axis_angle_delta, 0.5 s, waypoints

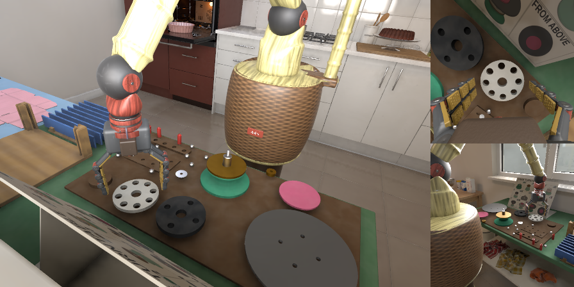R 651 -173 50, 0 1 -100, 68 -74 -1, 124. Camera 998 178 483, -78 -33 -53, -43 90 7

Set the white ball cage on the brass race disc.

position: 0.2 -0.1 -0.9; rotation: -0.54 -0.84 -0.01 0.4
